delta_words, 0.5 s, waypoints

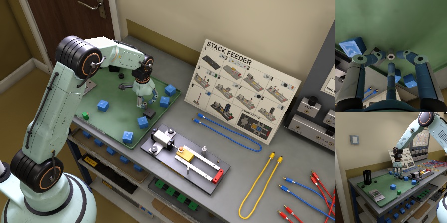R -107 1157 926, 0 100 0, 37 0 93, 28, tips 0 -22 146, 19 11 147, -18 11 146. Base. Camera 2104, 0 80 60, 100 1 0

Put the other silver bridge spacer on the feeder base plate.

R down 16 tipaway 0t500500500i500500500m500500500
